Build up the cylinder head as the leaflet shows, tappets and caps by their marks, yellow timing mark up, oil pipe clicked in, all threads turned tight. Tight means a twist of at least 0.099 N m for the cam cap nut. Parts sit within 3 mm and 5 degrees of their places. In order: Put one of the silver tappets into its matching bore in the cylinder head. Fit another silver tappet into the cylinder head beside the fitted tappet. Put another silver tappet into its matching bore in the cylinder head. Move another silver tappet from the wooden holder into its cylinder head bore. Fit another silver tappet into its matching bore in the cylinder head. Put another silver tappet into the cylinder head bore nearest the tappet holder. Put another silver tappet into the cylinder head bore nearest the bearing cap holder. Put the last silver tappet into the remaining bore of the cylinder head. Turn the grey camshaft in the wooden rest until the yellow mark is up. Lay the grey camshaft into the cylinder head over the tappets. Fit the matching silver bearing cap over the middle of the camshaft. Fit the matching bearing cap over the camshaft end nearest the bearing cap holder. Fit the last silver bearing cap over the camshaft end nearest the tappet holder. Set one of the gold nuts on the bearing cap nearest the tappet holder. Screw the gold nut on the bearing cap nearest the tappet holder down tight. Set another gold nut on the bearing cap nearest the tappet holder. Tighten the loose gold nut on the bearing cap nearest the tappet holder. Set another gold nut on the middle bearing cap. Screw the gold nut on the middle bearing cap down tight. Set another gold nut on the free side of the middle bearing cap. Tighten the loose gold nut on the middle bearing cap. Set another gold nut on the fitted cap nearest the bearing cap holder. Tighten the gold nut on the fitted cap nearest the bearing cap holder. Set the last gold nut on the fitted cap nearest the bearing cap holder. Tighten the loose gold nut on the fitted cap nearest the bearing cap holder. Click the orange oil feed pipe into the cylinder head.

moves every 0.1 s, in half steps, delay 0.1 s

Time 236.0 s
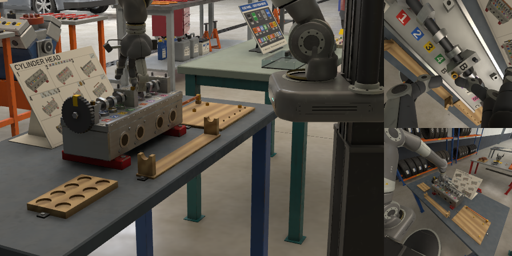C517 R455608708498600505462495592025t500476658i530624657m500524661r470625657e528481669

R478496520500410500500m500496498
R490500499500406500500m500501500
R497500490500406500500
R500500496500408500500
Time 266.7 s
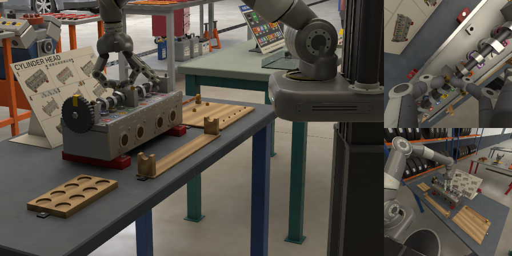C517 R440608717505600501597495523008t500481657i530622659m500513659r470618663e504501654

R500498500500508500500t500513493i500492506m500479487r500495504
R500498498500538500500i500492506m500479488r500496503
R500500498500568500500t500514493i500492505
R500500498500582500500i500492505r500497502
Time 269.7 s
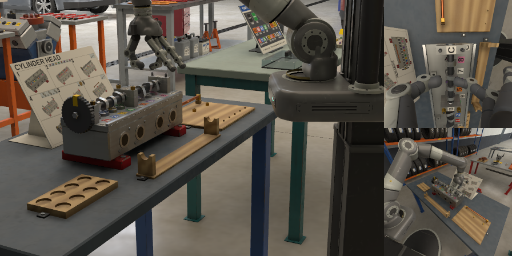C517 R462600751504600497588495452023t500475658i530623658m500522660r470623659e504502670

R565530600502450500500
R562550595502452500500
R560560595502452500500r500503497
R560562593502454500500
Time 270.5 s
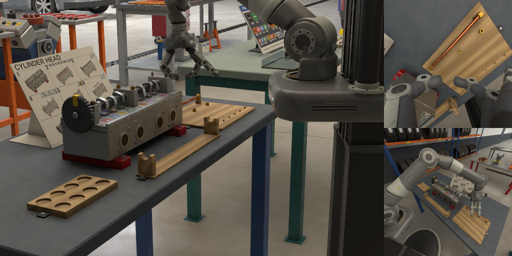C517 R491620795506600501596494527023t500475658i530624657m500522660r470623659e512512707

R560562595502452502500
R560560593502452500500
R559558589502456500500
R552554578502462502500
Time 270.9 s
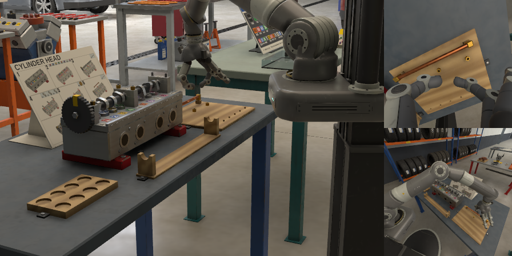C517 R504633816505600502580495560023t500475658i530624657m500522660r470623659e521525726

R534546554502474502500
R519534530502484500500
R505518513
hold
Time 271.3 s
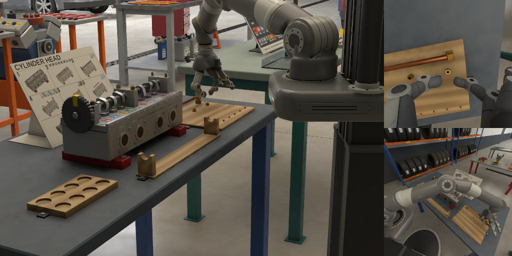C517 R513644830504600503564495576023t500476658i530624657m500522660r470623659e529538738

hold
hold
hold
R500514500
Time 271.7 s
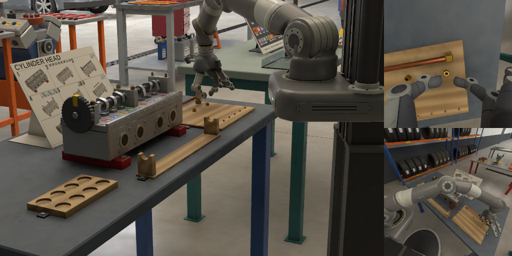C517 R513644830504600504565495576023t500476658i530624657m500522660r470623659e529538738

R500528500
R500532500
R498526500
R500522498
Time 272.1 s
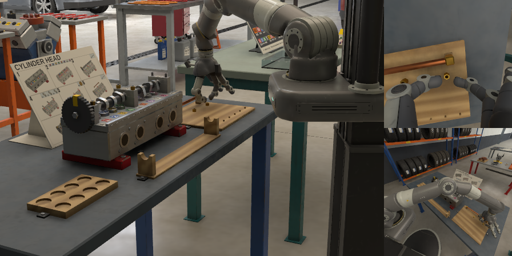C517 R513649830504600504565495576023t500476658i530624657m500522660r470623659e529541738

R500516500
R500508500
hold
hold
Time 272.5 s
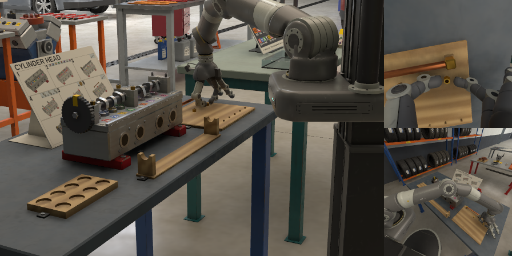C517 R513652830504600504565495576023t500476658i530624657m500522660r470623659e529543739

hold
R500502500500498500500
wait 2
Rt500505500m500495500r500502498
hold
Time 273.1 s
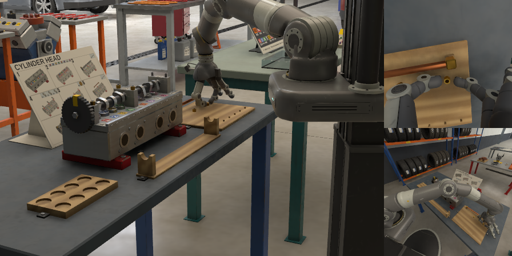C517 R513652830504600504564495577023t500476658i530624657m500522660r470623659e529543739

Rm500495500
Rt500503500m500495500
Rt500503500m500495500
Rm500495500
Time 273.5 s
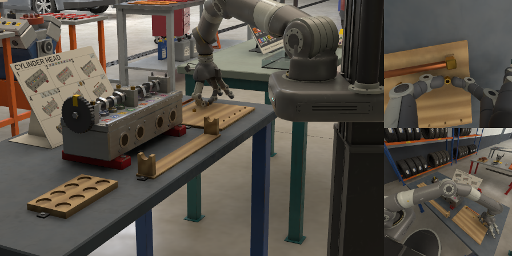C517 R513653830504600504564495577013t500480658i530624657m500516660r470622660e529543739

Rt500499500m500499499
Rt500500499i500498502m500497498r500502498
Rt500502498i500493506m500494496r500498502
Rt500503498m500493496r500494505
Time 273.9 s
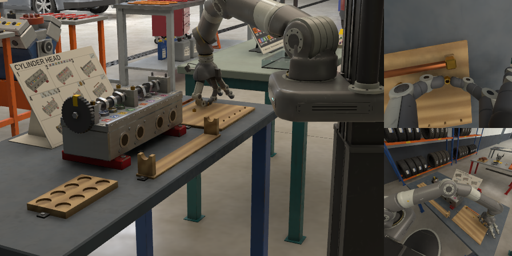C517 R513653830504600504564495577010t500481657i530623659m500514660r470620661e529543739

R500496500i500492506r500492506
R500488500t500504499i500492506r500491507
R500474500i500492506m500494498r500493505
R498458498500498500500i500492505r500493504
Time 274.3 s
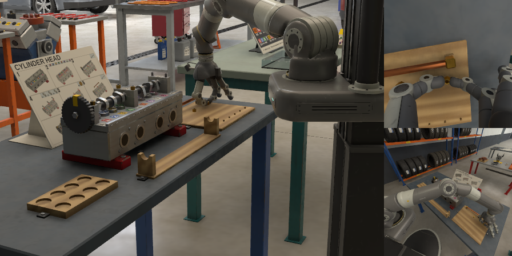C517 R513650830504600504564495577008t500481657i530613667m500513659r470612668e529541739

R488446479500480500500t500505498i500492505r500496502
R474438449500450500500i500492505m500493497r500496503
R460434423500426500500i500492505r500493504
R454436410500414500500i500493504r500494503
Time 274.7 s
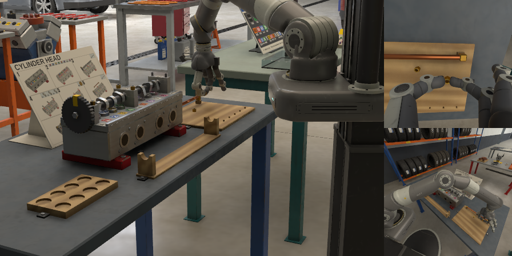C517 R509639822502600505542494591008t500482657i530605672m500513660r470607670e528530734

R452442408498410500500r500501499
R452442406498408498500
R452442406498408498500
R452442406498408498500i500498501
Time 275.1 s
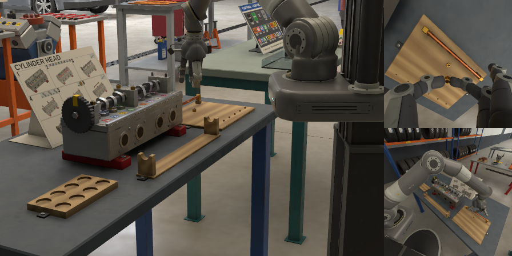C517 R498625802498600506473494596008t500482657i530599675m500513660r470602674e530507720

R452442408498408500500
R452442408498408500500
R452442406498408498500
R450444406498408498500
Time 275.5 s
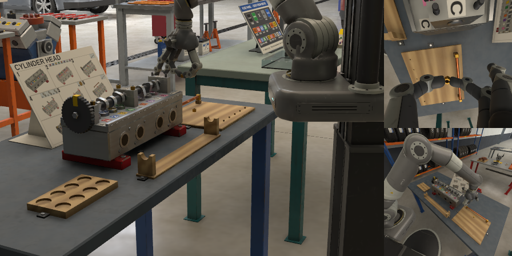C517 R486611778495600504411494546008t500482657i530598675m500513660r470603673e537490706

R452448410498410498500
R455454417498416500500
R463470434496432500500
R477496457498456498500
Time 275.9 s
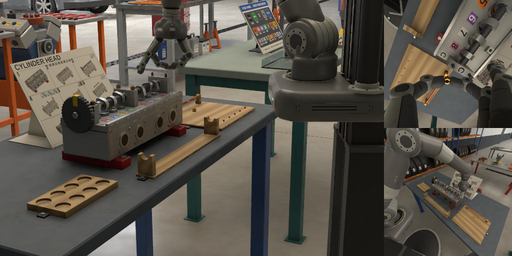C517 R477601761494600500401494490008t500482657i530598676m500513660r470603673e541484700

R486510480498480500500
R495508493498494500500
hold
hold
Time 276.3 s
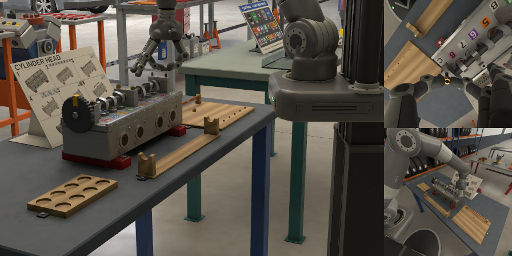C517 R475603757495600499403495475008t500482657i530598676m500513660r470603673e541484699

hold
hold
R502508500
R502516500500498500500
R500518500
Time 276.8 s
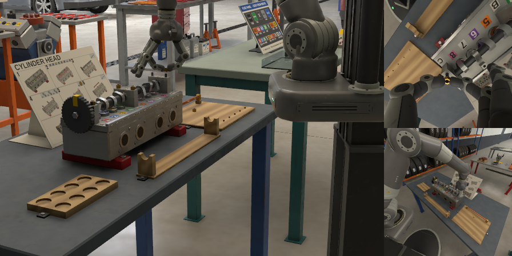C517 R475604757495600499403495475008t500482657i530598676m500513660r470603673e541484700

R500516498
R500512500
R498510502500508502500
R500506502500540500500
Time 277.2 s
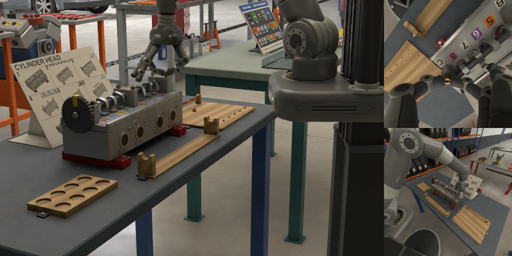C517 R475607757495600499403495475008t500482657i530598676m500513660r470603673e540485701

R500504502500572500500
R500504502500588500500
R500502502500592500500
R500502502500592500500
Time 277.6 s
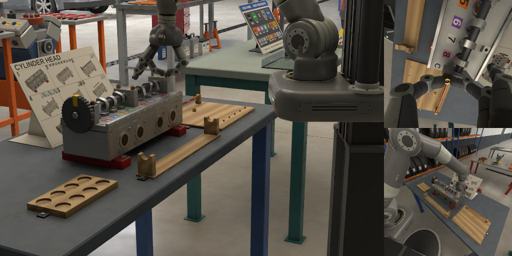C517 R475607757495600501405495530008t500482657i530598676m500513660r470603673e537485698

R500502502500590500500
R502502502500590500500
R502502502500584500500
R502502502500552500500
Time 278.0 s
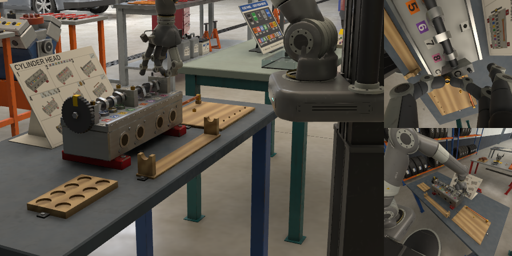C517 R475607757497600504452495587008t500482657i530598676m500513660r470603673e531485691

R500502502500518500500
hold
hold
Rt500503499m500494498r500504498
Rt500501499m500498499r500501499
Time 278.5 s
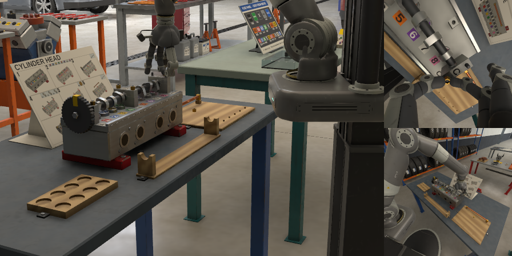C517 R475607757498600504459495591008t500482657i530598676m500513660r470603673e531485691

Rt500499500m500501500r500500499
Rt500498500m500502500r500499501
Rt500497500m500503500r500496503
Rt500496500m500504500r500498502
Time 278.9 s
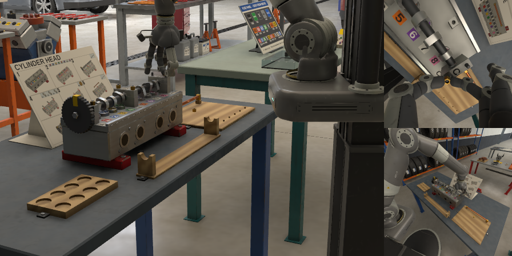C517 R475607757498600505459495591011t500480657i530598676m500515660r470604673e531485691

Rt500494501i500513492m500507500r500510493
Ri500520488r500510494
Rt500498501i500520487r500516488
Ri500514490r500509493
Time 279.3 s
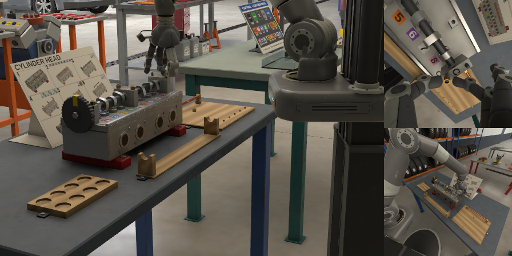C517 R475608757498600505459495591021t500476657i530608670m500520660r470609670e531485691

R500498500500494500500t500501500r500506495
R500494500500460500500i500505496r500506495
R498492496500426500500i500505496
R490494483500412500500
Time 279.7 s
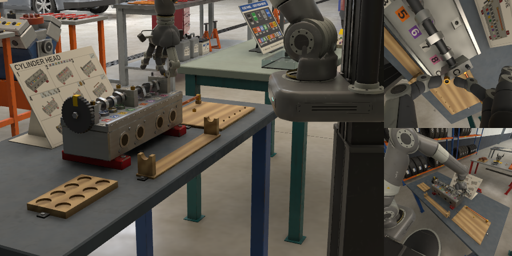C517 R475607757497600504440495580023t500476657i530621660m500522660r470614666e533485692

R485500470500408500500i500503497
R509506475500408500500r500505496
R542508487500408500500
R538504500500458500500r500505496
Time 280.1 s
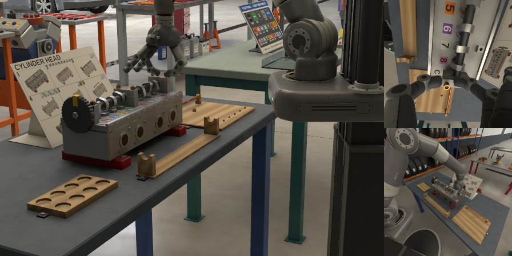C517 R474607753495600502405495530023t500476657i530624657m500522660r470615665e537483694

R507502507500538500500r500505496e500500500
R487502509500588500500r500505496
R494502513500604500500m500499500r500505496
R506500515500606500500r500505495
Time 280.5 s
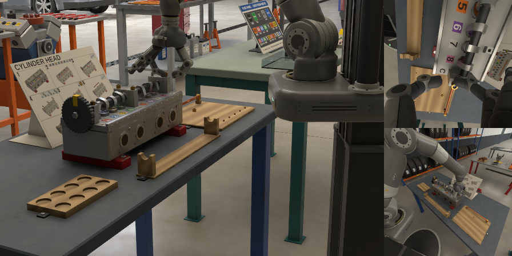C517 R477608753495600503413494550024t500476657i530625657m500523660r470620661e537483693

R515500506500604500500m500496499
R519500496500598500500m500493498r500504496
R502496504500534500500m500492497
R479494522500454500500m500493497
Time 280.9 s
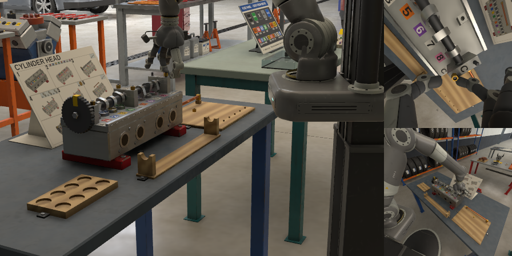C517 R479608755498600505464495593027t500476657i530625657m500526662r470620661e534483689

R468494521500410500500m500494497
R469496487500394500500m500498499
R488500464500392500500m500501501r500505496
R523504474500398500500m500503501
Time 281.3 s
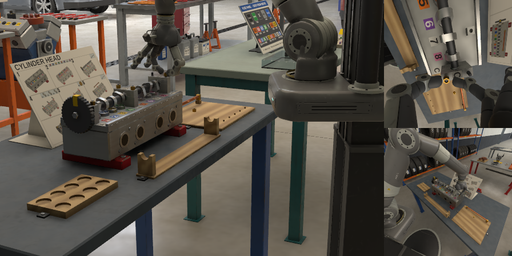C517 R474607756496600503420495559020t500476658i530625657m500519659r470621660e535484694

R545510493500416500500
R526506503500490502500r500501499
R497502506498564500500
R487500511500596500500
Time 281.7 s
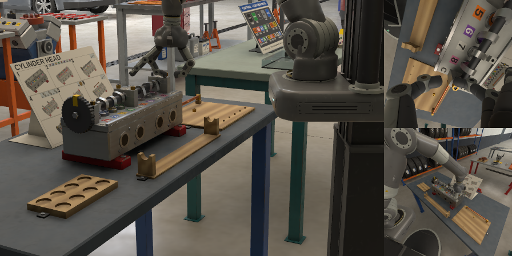C517 R479608753494600501401494514023t500476658i530625657m500522660r470625656e541482695

R496500516500604500500
R511500513500606500500
R520500502500604500500m500496499
R514498498500578500500m500493498
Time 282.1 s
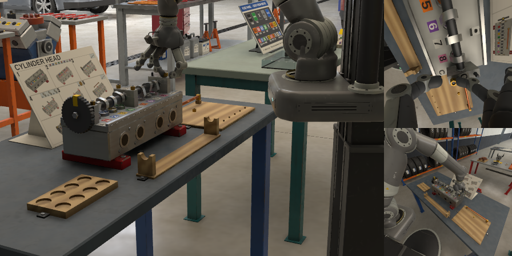C517 R477608754496600504438495578028t500476658i530625657m500527662r470625656e535483691

R492494513500502500500m500492498
R475492527500434500500m500493498
R469494509500402500500m500495498
R473498473500390500500m500500499
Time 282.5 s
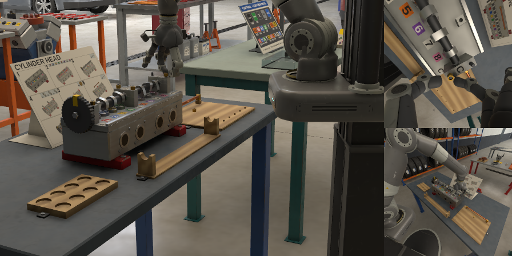C517 R475607758496600504436495577021t500476657i530625657m500520660r470625656e534485693

R500502464500394500500m500502500
R536508482500402500500
R542508499500442500500m500502501
R515504506500522500500
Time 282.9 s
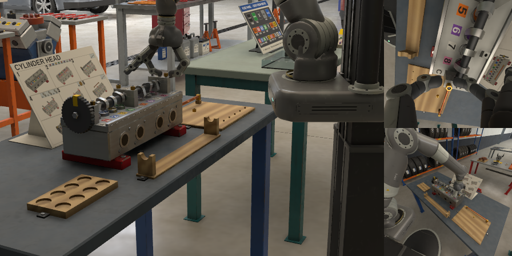C517 R478608752495600501401495511022t500476658i530625657m500521659r470625656e541482696

R489502507500582500500
R490500513500602500500
R504500515500606500500
R515500510500606500500
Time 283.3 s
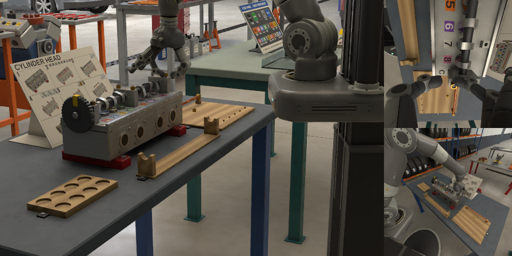C517 R477608753495600503416495555024t500476658i530625657m500523660r470625656e537483693

R520502498500602500500m500494498
R508498503500548500500m500492497
R484492520500468500500m500492497
R469492525500418500500m500494498
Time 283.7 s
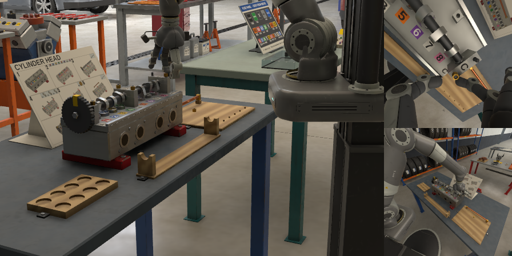C517 R479608755498600505464495593025t500476657i530625657m500525661r470625656e533483689

R468496494500396500500
R482500466500390500500m500501500
R515504470502396500500m500502501
R544508487500408500500
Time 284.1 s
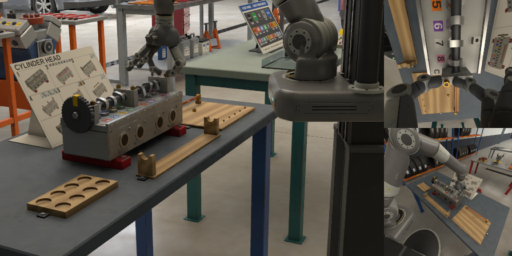C517 R473607754496600502411495545020t500476658i530625657m500519659r470625656e535484694

R532506502500474500500m500502501
R503502508500554500500
R487502509500592500500e479506490
R496502514500602500500
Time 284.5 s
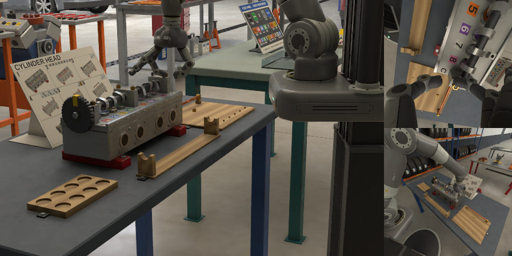C517 R478608752495600502404495527022t500476658i530625657m500521660r470625656e539482694

R510500515500606500500
R517500506500606500500m500497499
R516500498500590500500m500493497
R499496510500516500500m500492497
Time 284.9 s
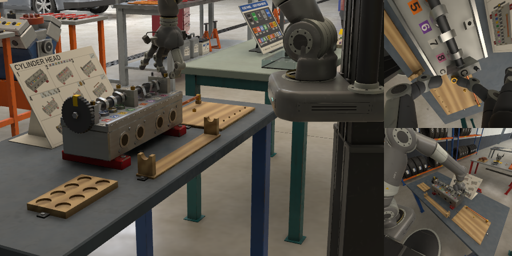C517 R478608755498600505451495587028t500476657i530625657m500527662r470625656e534483690

R477494526500442500500m500493497
R468494513500406500500m500495498
R470498479500392500500m500500501
R477498467500418500500m500502501
